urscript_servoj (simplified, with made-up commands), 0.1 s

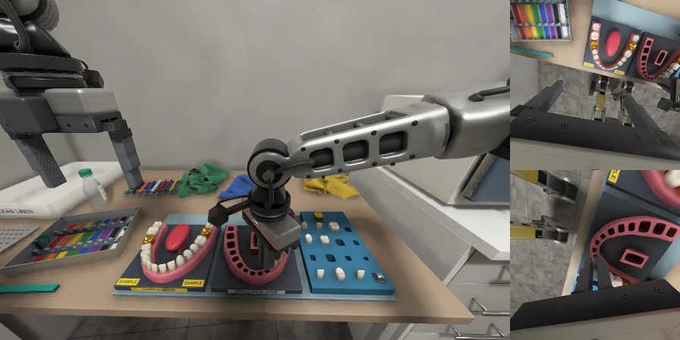R joints 118 17 -109 108 -67 73 -39, 362 -19 87, 0 0 -100, 85 53 0, 9. L joints 139 54 -103 106 -55 108 -126, 352 244 273, 0 0 -100, 0 -100 0, 110. Torso joints 227. Base. Camera 132 1 394, 90 1 -43, 1 -100 0
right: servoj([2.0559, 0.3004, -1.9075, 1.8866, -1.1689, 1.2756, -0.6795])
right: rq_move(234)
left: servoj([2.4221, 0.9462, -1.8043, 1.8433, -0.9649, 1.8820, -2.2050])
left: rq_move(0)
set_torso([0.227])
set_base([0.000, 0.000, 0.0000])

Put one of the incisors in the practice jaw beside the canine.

right: servoj([2.0532, 0.3019, -1.9105, 1.8885, -1.1730, 1.2726, -0.6778])
right: rq_move(254)
